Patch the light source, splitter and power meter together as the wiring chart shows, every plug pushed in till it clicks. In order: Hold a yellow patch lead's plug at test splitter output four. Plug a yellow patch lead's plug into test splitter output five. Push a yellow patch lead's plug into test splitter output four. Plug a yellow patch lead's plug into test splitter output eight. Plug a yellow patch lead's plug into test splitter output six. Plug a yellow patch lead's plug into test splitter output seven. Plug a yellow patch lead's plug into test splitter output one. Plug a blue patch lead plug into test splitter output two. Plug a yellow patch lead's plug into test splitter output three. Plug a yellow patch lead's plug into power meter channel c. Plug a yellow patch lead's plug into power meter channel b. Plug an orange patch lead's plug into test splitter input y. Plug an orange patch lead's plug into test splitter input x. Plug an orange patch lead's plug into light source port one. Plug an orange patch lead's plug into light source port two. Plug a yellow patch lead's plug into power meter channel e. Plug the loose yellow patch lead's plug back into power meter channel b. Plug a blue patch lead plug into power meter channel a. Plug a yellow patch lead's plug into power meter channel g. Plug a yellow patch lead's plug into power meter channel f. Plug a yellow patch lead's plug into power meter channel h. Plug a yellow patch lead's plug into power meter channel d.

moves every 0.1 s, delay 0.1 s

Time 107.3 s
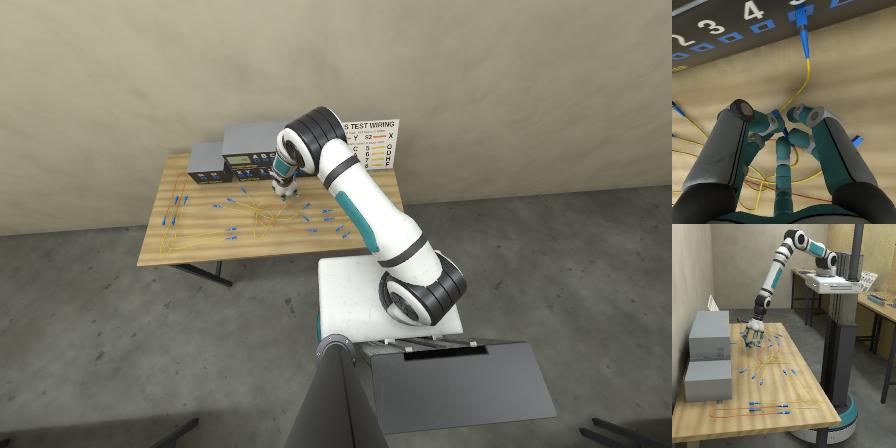C565 R437724397485595527544531416010t500489637i517495649m509510633r491511632l482494649e486582334

Rt500493508i493502499l508503498
Rt500483510i493502498l507503498
hold
Rt500494502i496501498l505501498
Rt500500499i493502497l508502496
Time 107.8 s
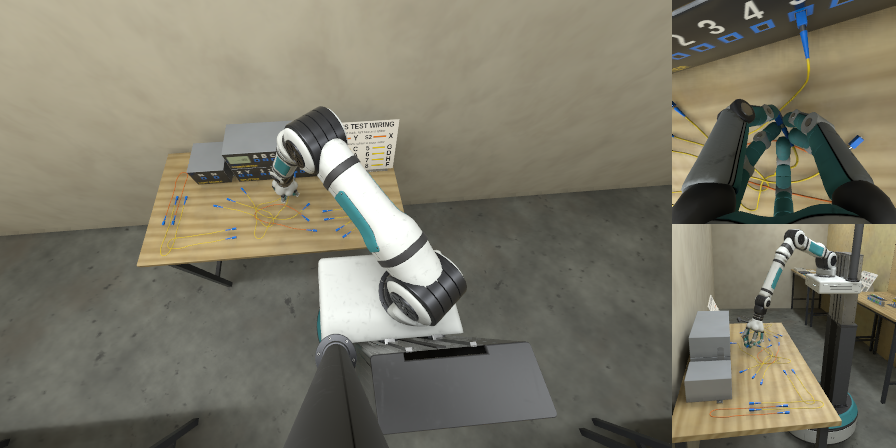C565 R437724397485595527544531416020t500474648i511497648m509510633r491511632l489497649e486582334

Ri490502495l511503494
Ri489503495l512504493
Ri488503494l513504492
Ri488503493m504505499r496505499l512503493
Ri487503492m503506500l513502492
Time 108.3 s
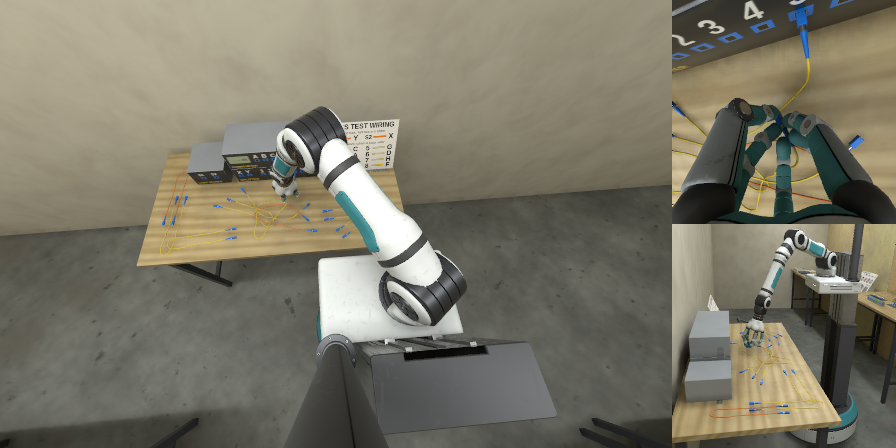C565 R437724397485595527544531416019t500476647i510498648m509510633r491512632l490498648e486582334

Ri487501492m506511507r493510507
Ri487500493m504507505r496506505l513501493
Rm503504504r499503504
Rm502502503r499501503
hold
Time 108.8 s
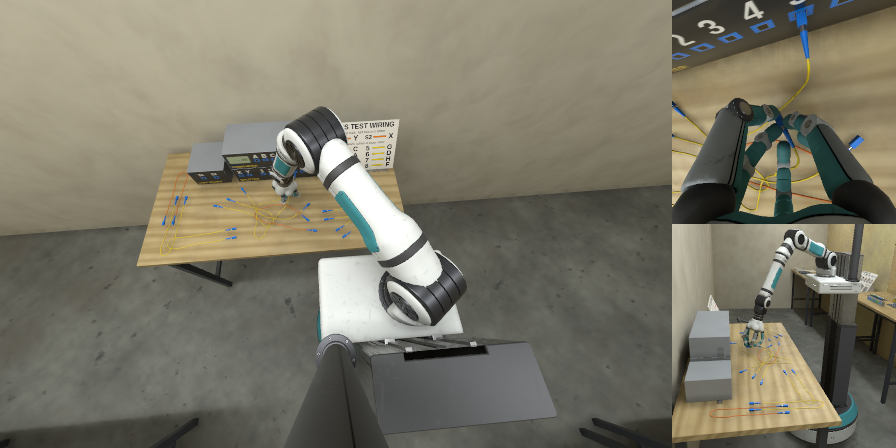C565 R437724397485595527544531416034t500476647i509499647m515520638r485520637l489499648e486582334

hold
hold
hold
Rt500508500m500500501r500501502
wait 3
Rt500502500
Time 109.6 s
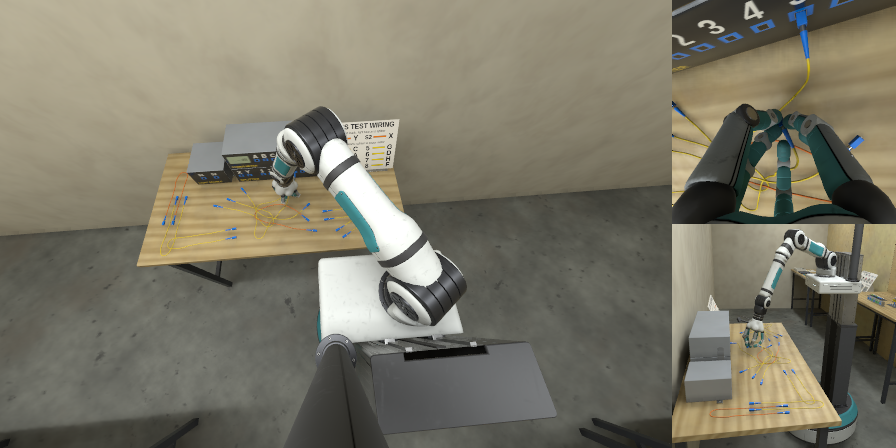C565 R437724397485595527544531416032t500483647i509499647m516521641r484522641l489499648e486582334

Rt500503499
hold
hold
hold
R501499502501502499500
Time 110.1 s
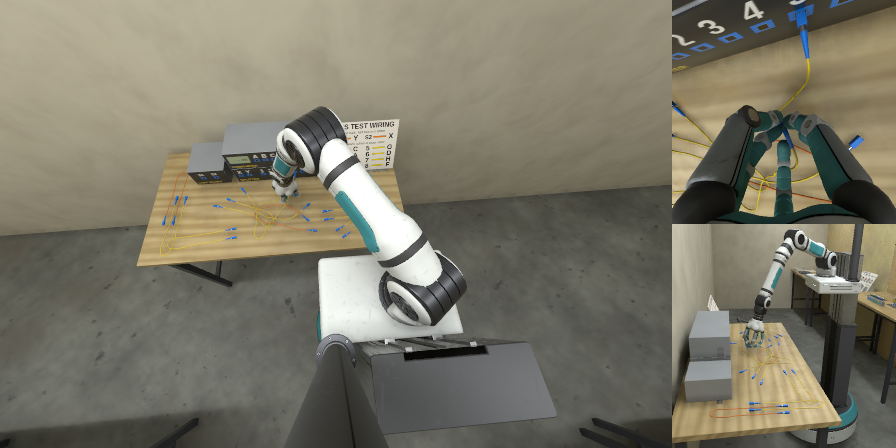C565 R437724397485595527544531416031t500484647i509499647m516521641r484522641l489499648e486582334

R501499505502504498500
R500499506504505497500
R500498506505507496500
R500499506506508497500
R500499506507508497500
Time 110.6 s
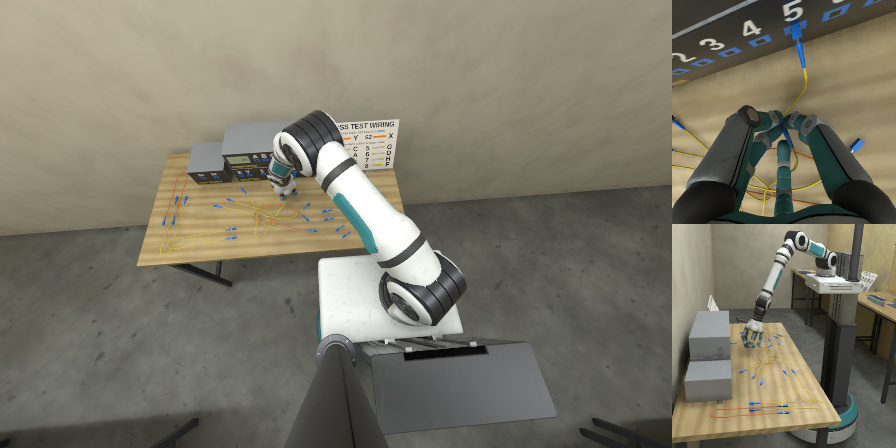C565 R437724400492594533539533414030t500484647i509499647m516521641r484522641l489499648e484584333

R499499507509507497500
R499499507510507498500
R500499506510507500500
R500499506510507501500
R501499506511506502500
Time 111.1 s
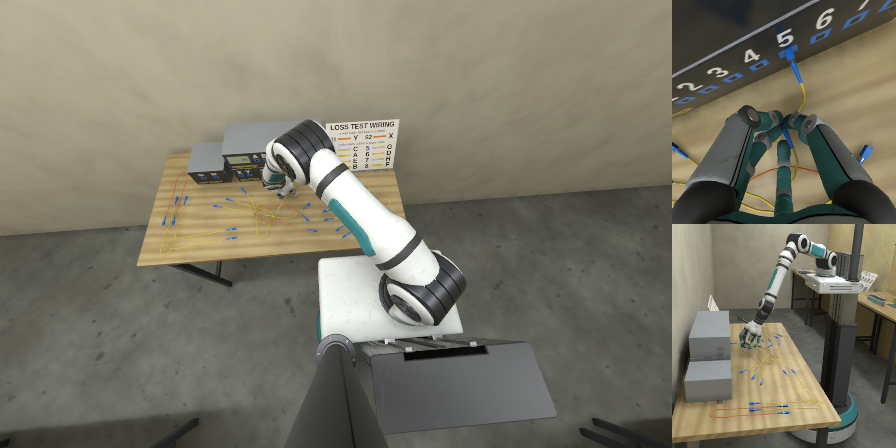C565 R437724405501588547529545416030t500484647i509499647m516521641r484522641l489499648e480587331

R500499506512505503500
R500500506511505504500
R501500506511505506500
R501499507511504508500
R501499506510503508500
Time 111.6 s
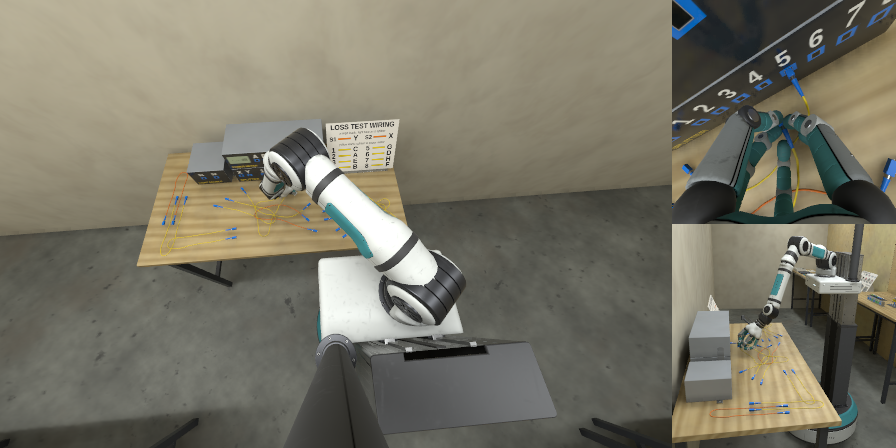C565 R437724409501577564517563424030t500484647i509499647m516521641r484522641l489499648e477591330

R501500506508502507500
R500499506505502506500
R500499504503501504500
R501498501
hold
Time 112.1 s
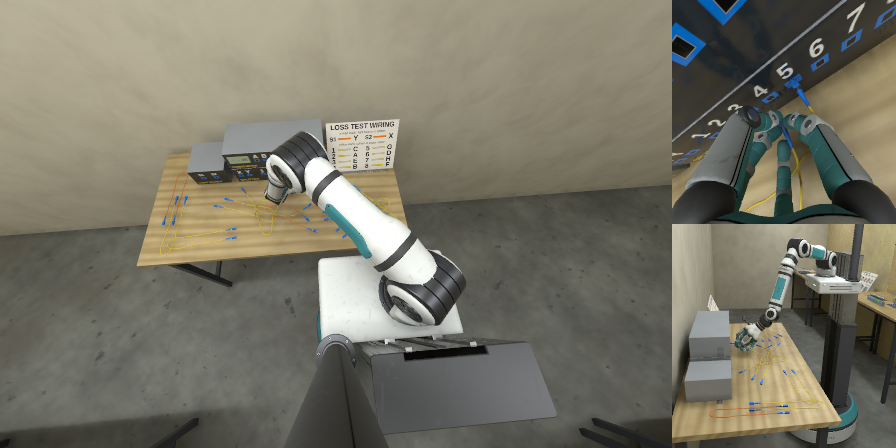C565 R436724413496568573506573432030t500484647i509499647m516521641r484522641l489499648e477594331

hold
hold
R501499503500500501500
R501499507501501502500
R501499510501501503500
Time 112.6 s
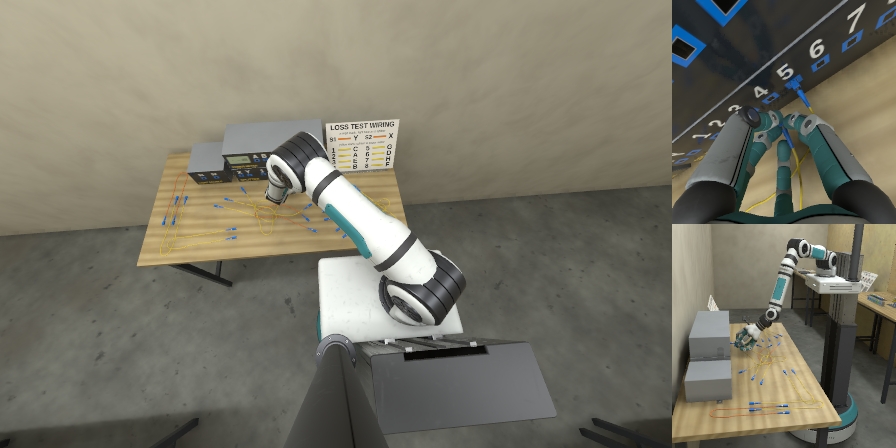C565 R436724414495568573506573432030t500484647i509499647m516521641r484522641l489499648e477594331

R501499509
R501499506501500501500
R500499504501500501500
R500499504
R501498504
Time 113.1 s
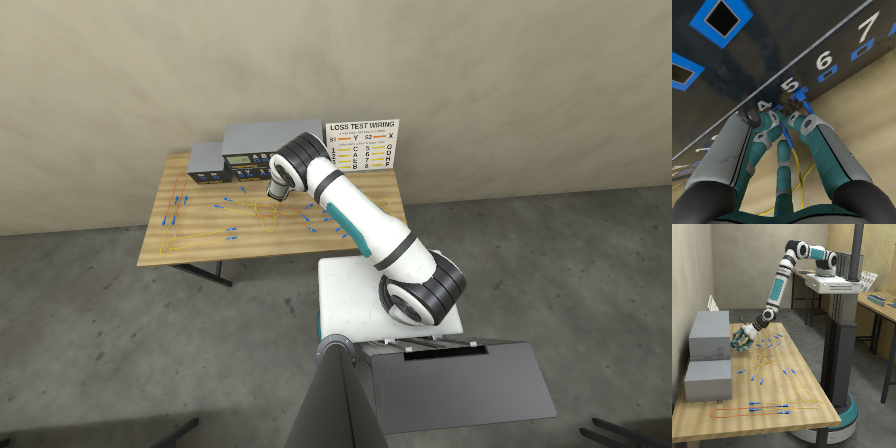C565 R436724418494567574503575433030t500484647i509499647m516521641r484522641l489499648e478596333

R502499502505500500500
R501499501511500501500
R501500500514500501500
R501500501514500501500t500498501
R500500501514501502500
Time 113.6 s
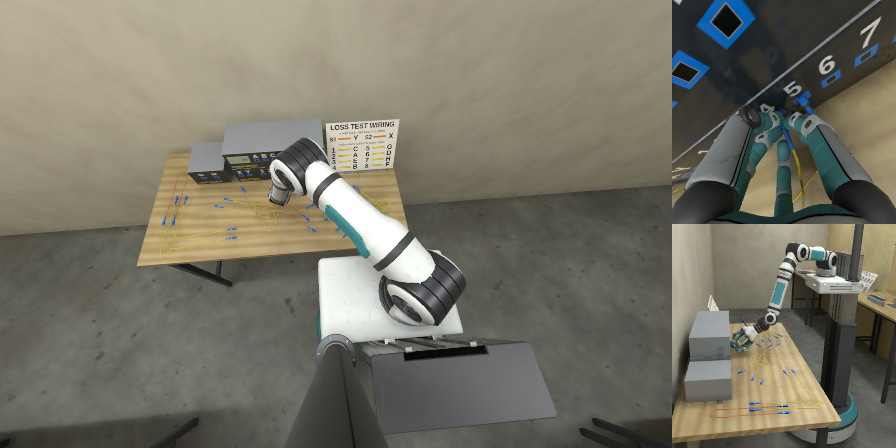C565 R436724420494557582502582443030t500486646i509500647m516521641r484522641l489500647e477600332

R500499502514501502500
R500499502514500501500
R501499501513500501500l513498494
R501498501509500501500i487497494
hold
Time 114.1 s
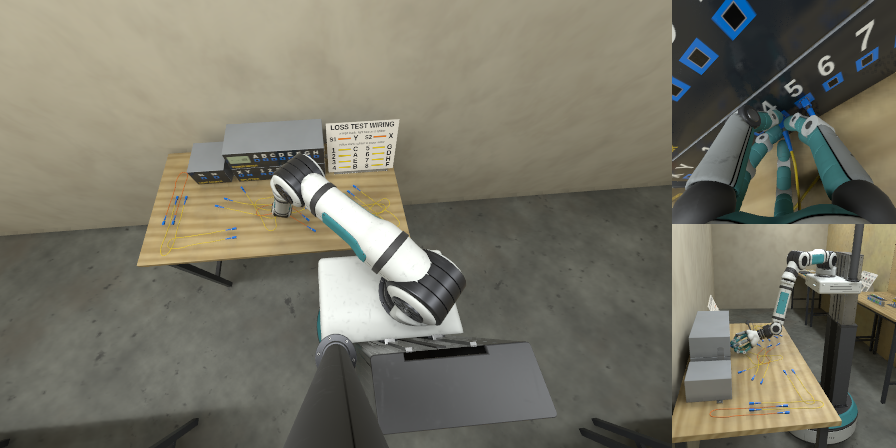C565 R436725420493535593500593464031t500484647i509501647m516521641r484522641l489501647e474611331

hold
hold
Rt500508500m496495501r504495501
hold
Rm496495501r504495501
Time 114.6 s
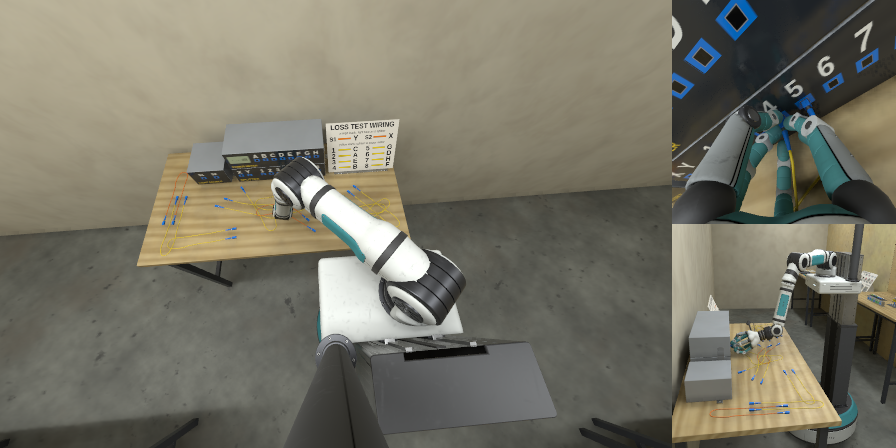C565 R436725420493533594500595467028t500485647i509501647m516520642r485521642l489501647e474612331

Rt500505499m496495501r504495501
Rt500506497m496495500r504495500
Rt500508496m496495500r504495500
hold
hold
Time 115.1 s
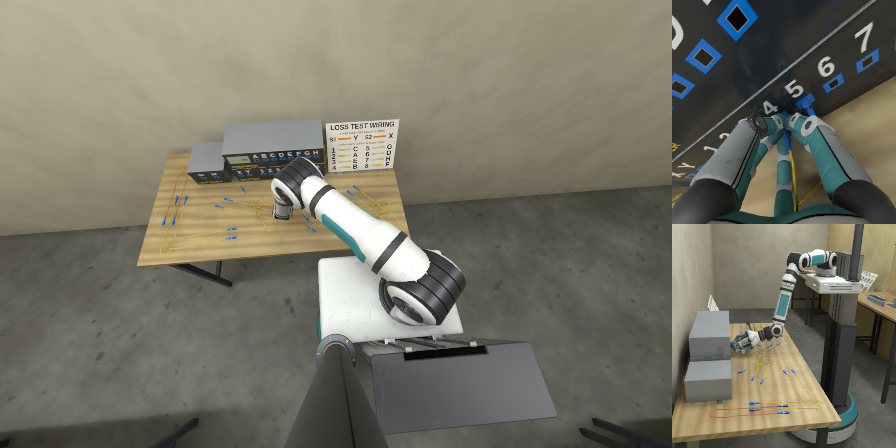C565 R436724420493532594500595468013t500491648i509501647m510514643r490514644l489501647e473612331

hold
R501497504
R500497506
R500497508
R501498508
R501498507t500499500m497495500r503494500
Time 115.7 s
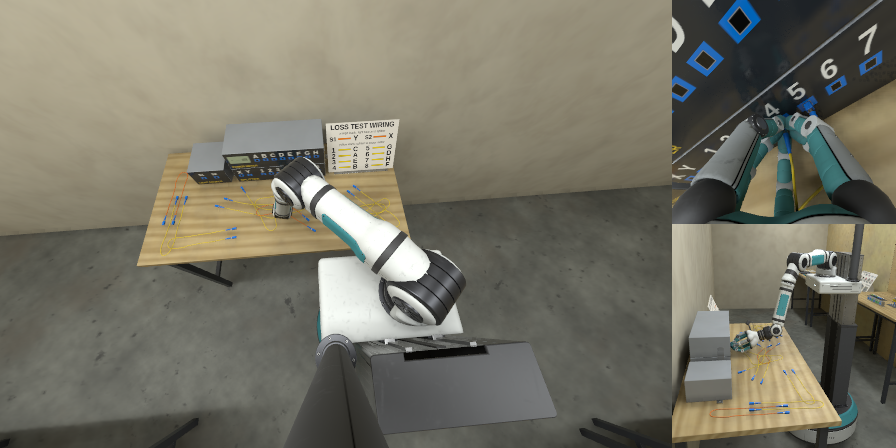C565 R436724422493532594500595468010t500493647i509501647m509513644r492513644l489502647e474612332

Rt500497500r502493500
Rm497494500r501493500
Rt500498500m497494499r500492499
Rt500499501i487500493m497494499r500492499
R501498503t500500502m497494499r501493499l513499494
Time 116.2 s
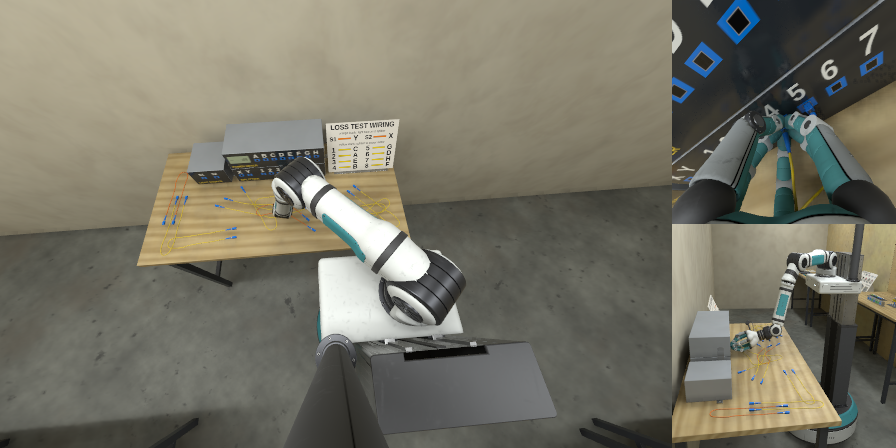C565 R436724422493532594500595467009t500491646i509499647m507511646r492511646l489501648e474613332

R501499500
R501499500
Rt500502499m497495499r504495499
Rt500504497m497494499r505495498
Rt500505496r504495498
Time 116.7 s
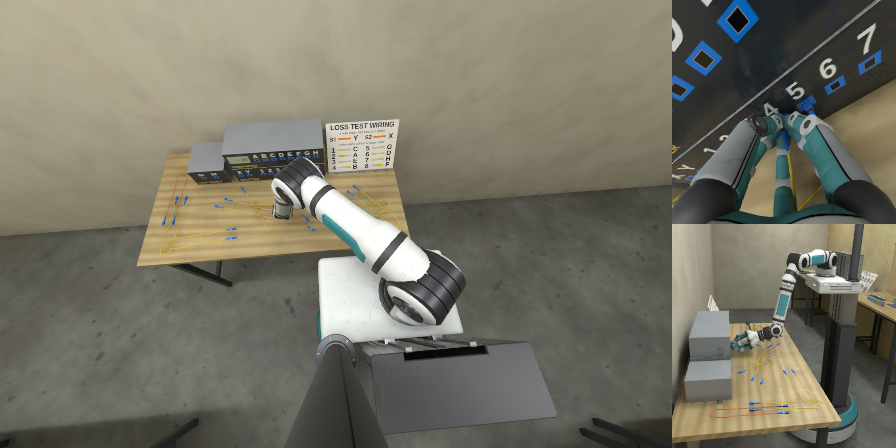C565 R436724421493532594500595468008t500490648i509498647m507510648r492511649l489499648e474612331

Rt500507495m496493497
Rt500508495m504505501r496505501
Rt500509495
Rt500510495r495505500
Rt500510496m505505500r495504500l513498494
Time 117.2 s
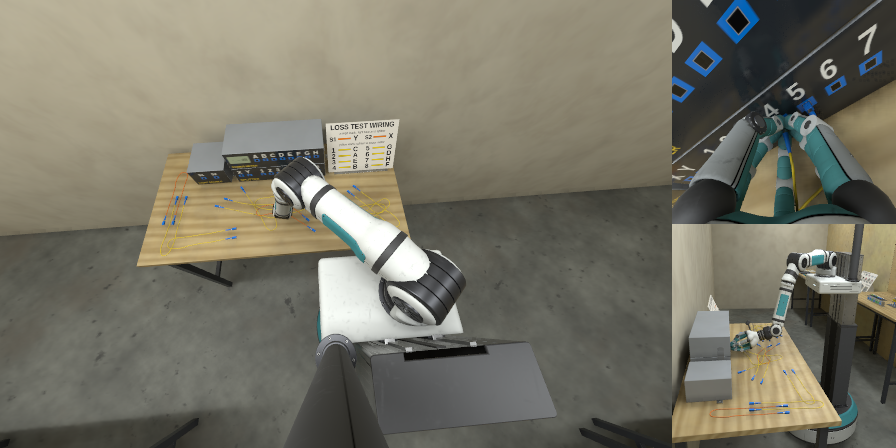C565 R436724421493532594500595468013t500492646i509500647m509514650r490515650l489501648e474613331

R501499500t500509497i487498493m504505500r495505500
Rt500507498m504505500r496505500
hold
hold
hold
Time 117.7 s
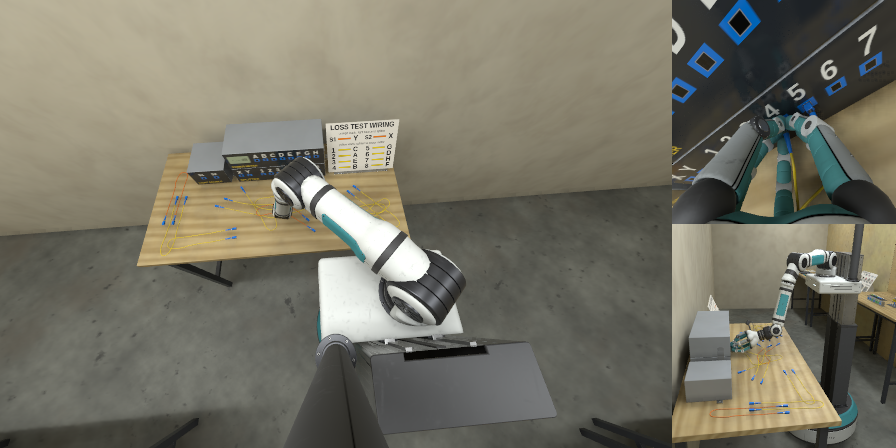C565 R435724421493532595500595468022t500494647i509500647m514520650r485521650l489502648e474612331

hold
R502500496
R502500492
R502500489
R502499487498500500500
R502498491492500499500
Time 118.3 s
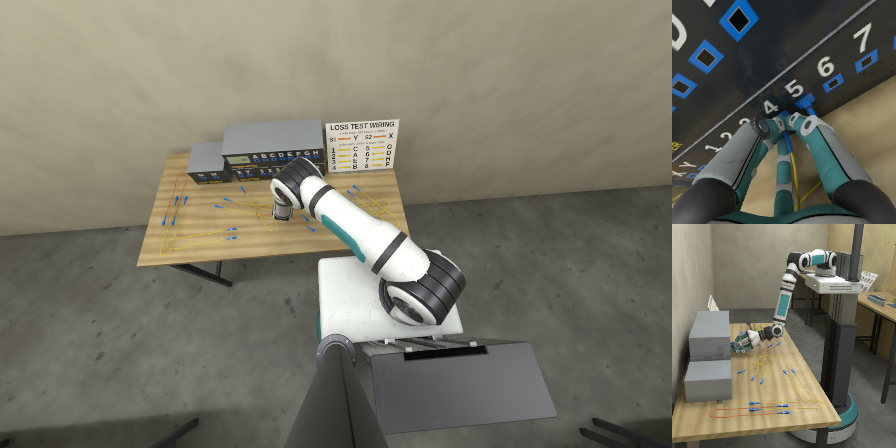C565 R436724418493532594500595468023t500493647i509500647m514521650r484522650l489501648e473612330

R502497495486500499500
R502497497483500499500
R502497497482500499500
R501497497482500499500
R501497496483500499500
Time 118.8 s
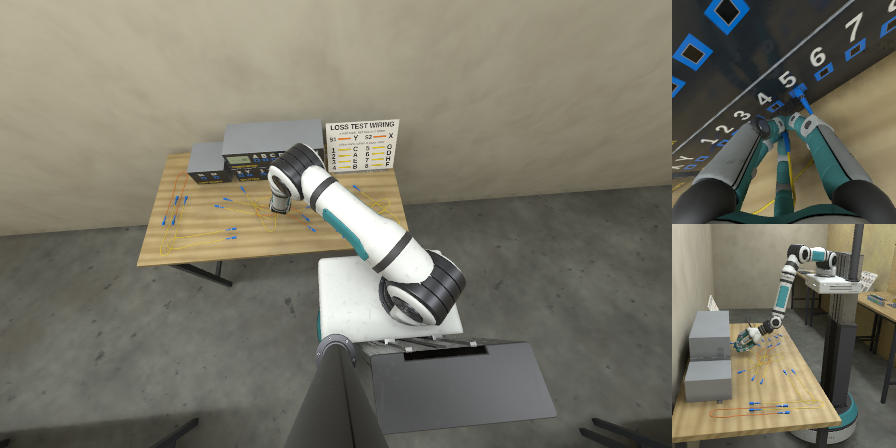C565 R436724415493554584502584446023t500494647i509500647m515521650r484522650l489501648e475600331

R501497498489500499500
R501498499
hold
hold
R498495497499500499500
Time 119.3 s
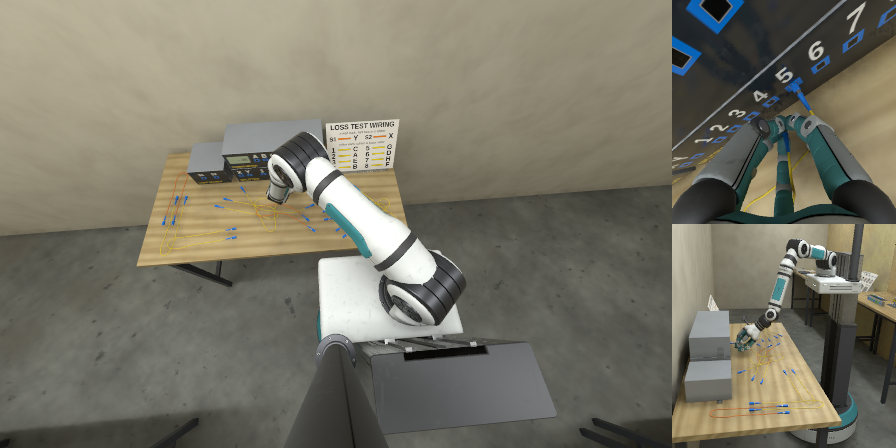C565 R436724414494567574503574433023t500494647i509500647m515521650r484522650l489501648e477594331

R495492495497500497500
R492490493494500495500
R491489493492500495500
R490490492490500496500
R490494491489499497500
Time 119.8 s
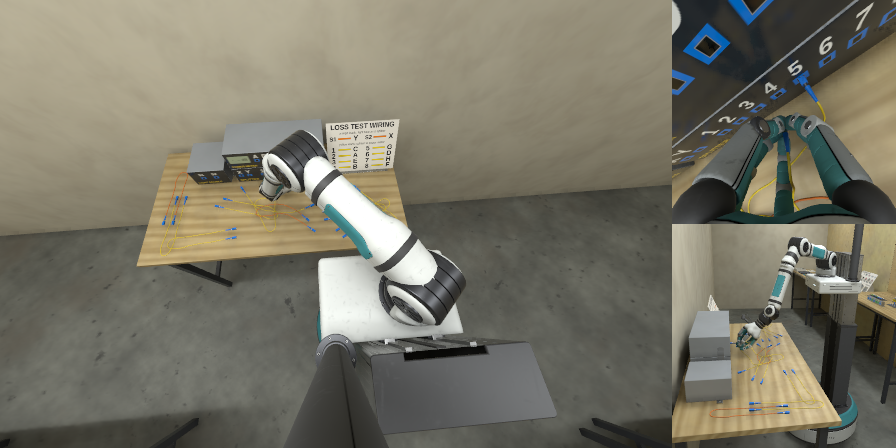C565 R433721412498573568507568427023t500494647i509500647m515521650r484522650l489501648e476591329

R490498491489498498500
R490502491489498500500
R491506491488497501500
R492507492489497502500
R493507494492497503500
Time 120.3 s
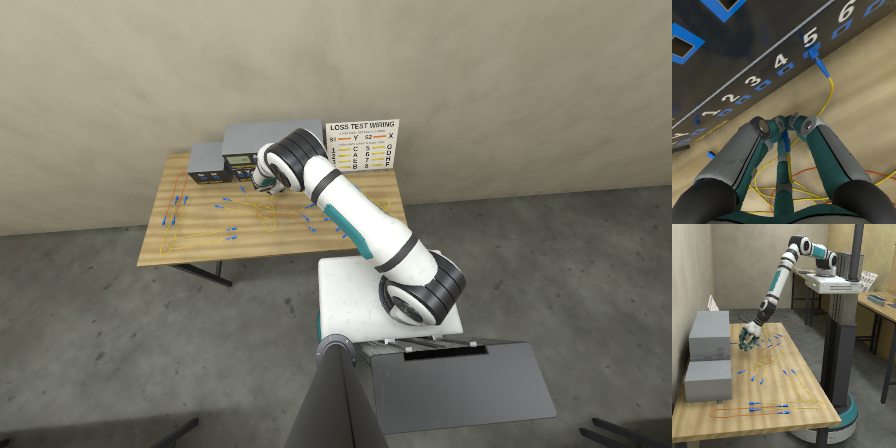C565 R427722407498586552511552415023t500494647i509500647m515521650r484522650l489501648e477590329

R495506494494498502500
R498503496497499501500
R500500498
hold
hold
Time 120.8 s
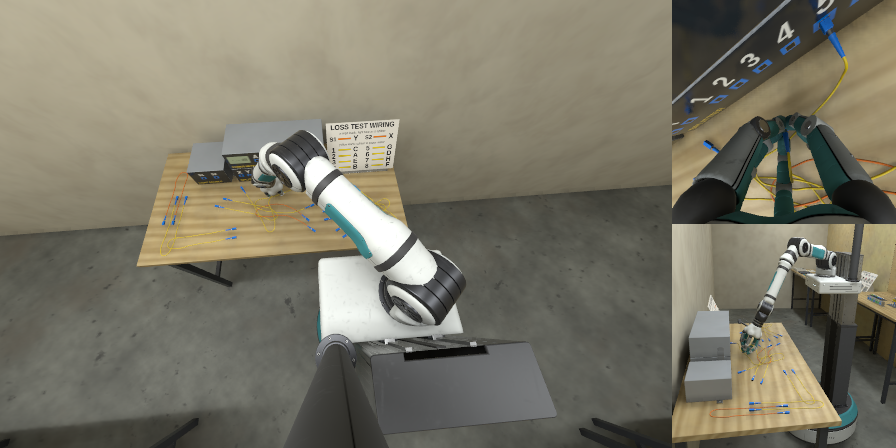C565 R424725405494590544512544411023t500494647i509500647m515521650r484522650l489501648e477592330

R502503499
R502507499
R501508499
R500507499
R501508499
R502508499
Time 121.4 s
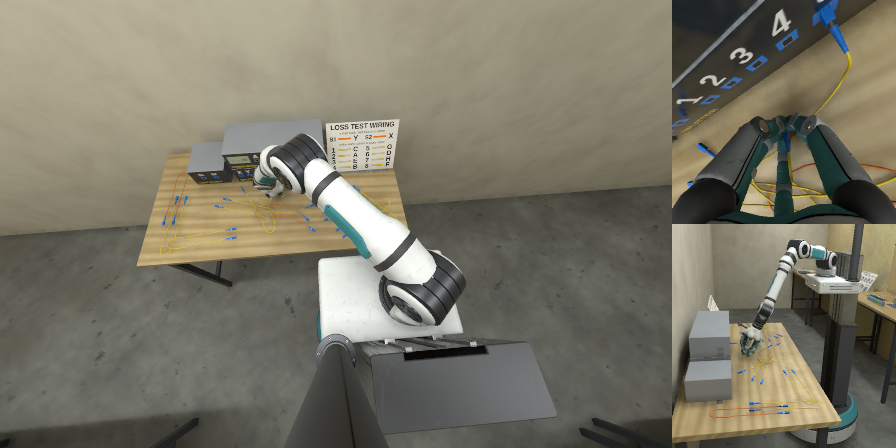C565 R424729405494590544512544411023t500494647i509500647m515521650r484522650l489501648e476595331

R501504499
R501501499
Rt500497498m501502499r501499498
Rt500493499r500501498
Rt500492500i506498501m501502499r500500498l494498501
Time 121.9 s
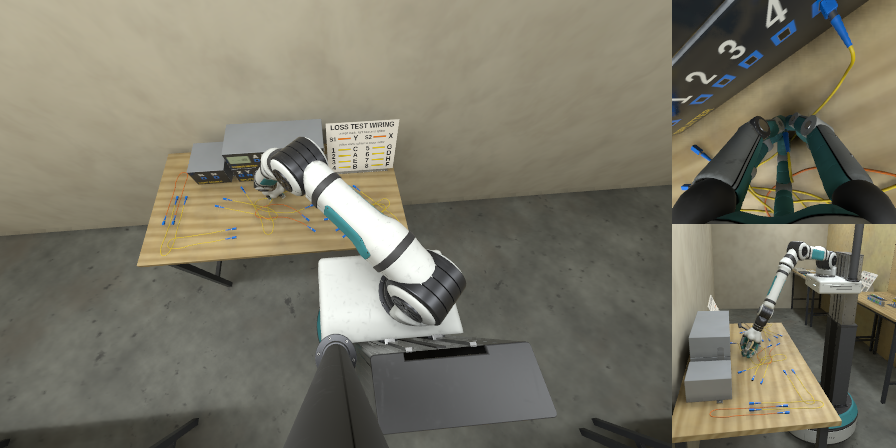C565 R424731405494590544512544411023t500491647i509499647m515519648r485521648l489501648e476597331

Rt500491499i507500501m500501498r501499498l493500501
Rt500489500i508503500l493502500
Rt500493501i507500500r501499500l494499500
Rt500497501i506496500l495495500
Ri505494500l495493500
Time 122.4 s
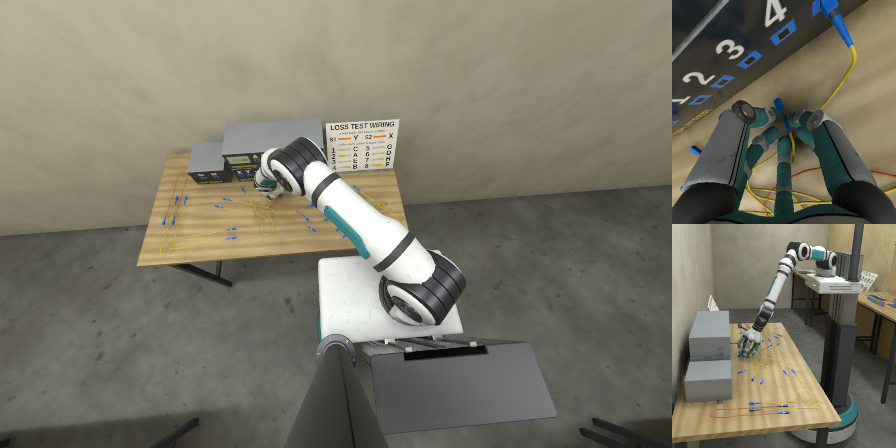C565 R424731405494590544512544411032t500478647i516500647m515520646r486520646l482501649e476598331

Ri505495500l495494500
Ri506496500l495496500
Ri506497499l494497499
hold
Rl498499498
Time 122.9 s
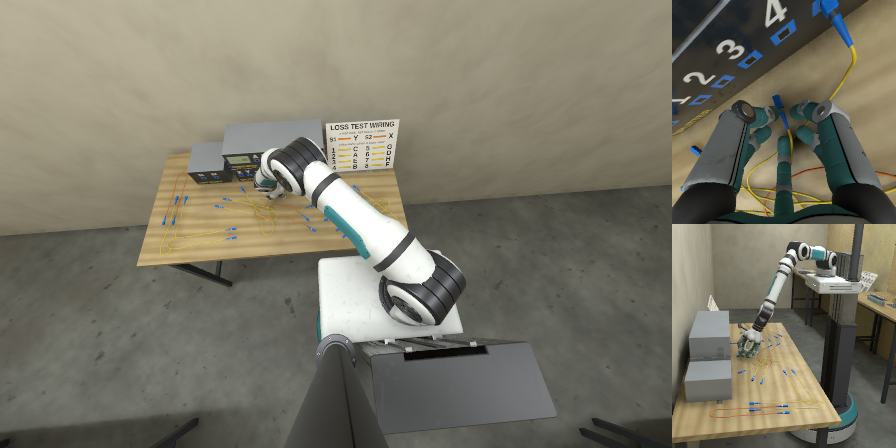C565 R424731405494590544512544411032t500478647i524492647m515520646r486520647l475493648e476597331

hold
hold
R501486499
R501474499
R501469499
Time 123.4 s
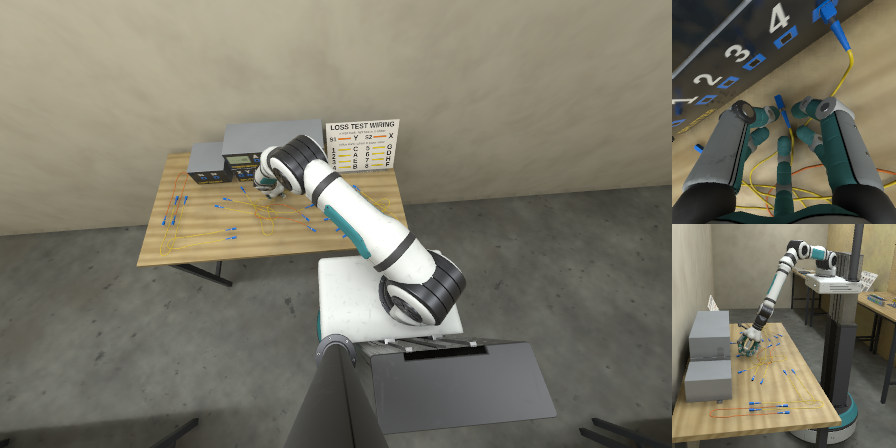C565 R424728405494590544512544411032t500478647i527491646m515520646r486520647l473492646e476596331

R502473499
R501483499
R501493499
R501498499
hold
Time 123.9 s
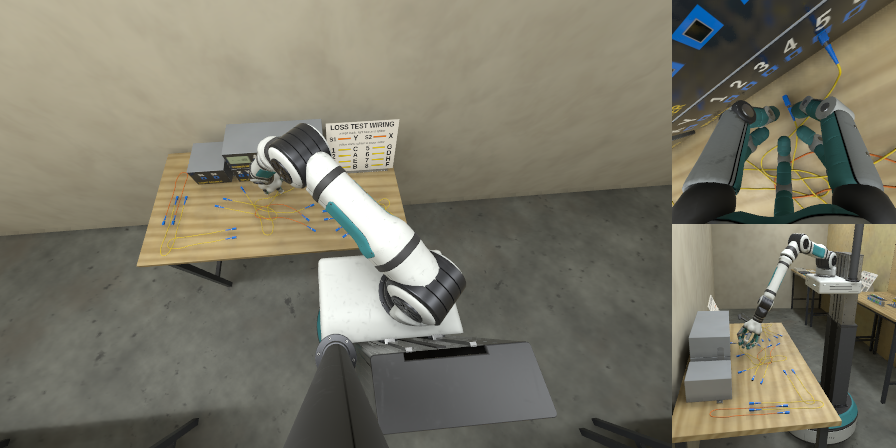C565 R424719405494590544512544411032t500478647i527491646m515520646r486520647l473492646e478587329

Rt500488499i533489506m498497491r502497490l467489506
R501501500498502500500t500484494i586472483m497496487r502496486l414472483
R501504501497504500500t500490489l421474480
R501506501497505500500t500500487
R501505501496505500500t500506491
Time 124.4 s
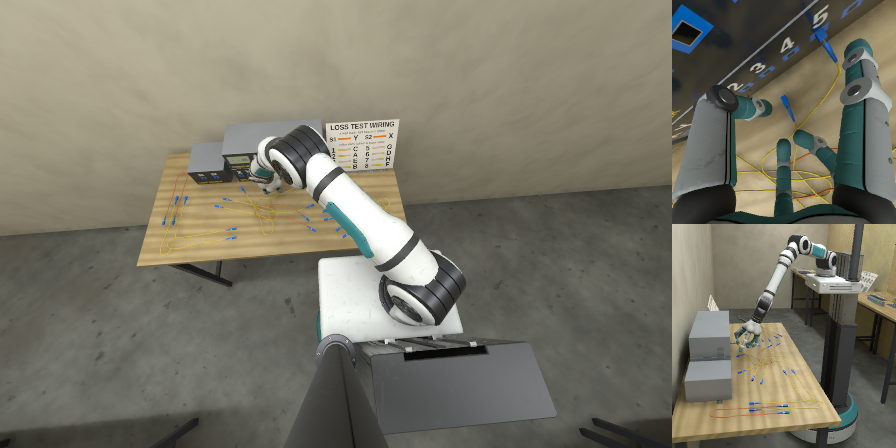C565 R424720405496591541509541409033t500465639i604466637m511516634r488515633l396467637e478589330

R501505501496505500500t500508496
R501504501497505500500t500507499
R501505501497505500500t500507500
R500504501496505500500t500507500
R501505501496505500500t500502499m499499499r501499499l500500501
